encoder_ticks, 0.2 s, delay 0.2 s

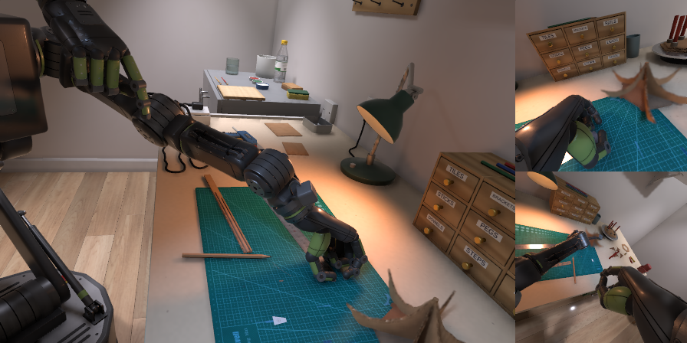R joints 113 6 -79 98 -102 102 -91, 421 67 247, 0 0 -100, 100 0 0, 0, tips 33 78 95, 29 110 121, 5 41 64, -10 38 59, -22 38 55. L joints 71 6 -38 27 9 -53 77, 786 219 -1, 37 -25 -90, -66 -75 -6, 4, tips 18 -33 105, 18 -61 108, 6 -44 74, -10 -40 66, -22 -39 59. Torso joints 248. Camera 853 -239 400, -43 79 -44, 85 52 11
3339,2122,1154,3169,886,3203,1017,0,33,78,95,29,110,121,5,41,64,-10,38,59,-22,38,55,2855,2114,1619,2351,2149,1448,2922,4,18,-33,105,18,-61,108,6,-44,74,-10,-40,66,-22,-39,59,248

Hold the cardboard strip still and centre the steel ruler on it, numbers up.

3339,2122,1154,3169,887,3203,1017,0,33,78,95,29,110,121,5,41,64,-10,38,59,-22,38,55,2809,2143,1613,2466,2115,1358,2990,7,17,-31,108,18,-61,108,6,-44,74,-10,-40,67,-21,-39,60,248
